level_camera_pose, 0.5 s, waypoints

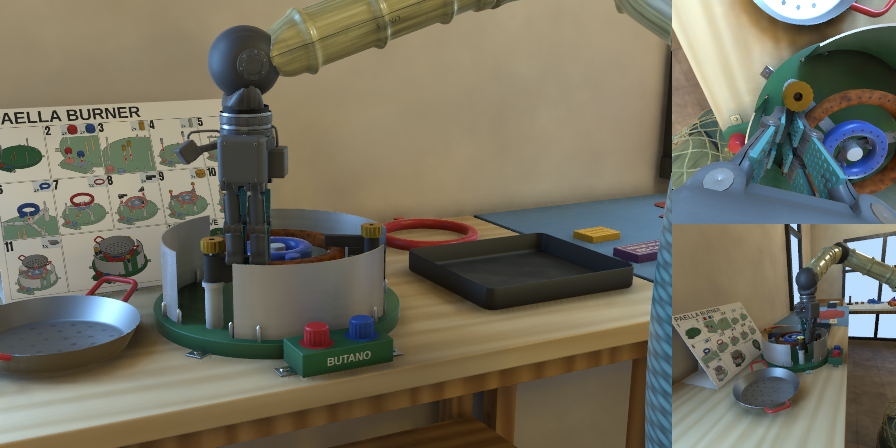R -109 303 1114, 0 100 0, 11 0 99, 9. Base. Camera 406, 0 24 97, 100 0 0
R473576529500600500511500599009 B500500500

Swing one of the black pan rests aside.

R473576529500600500510500599042
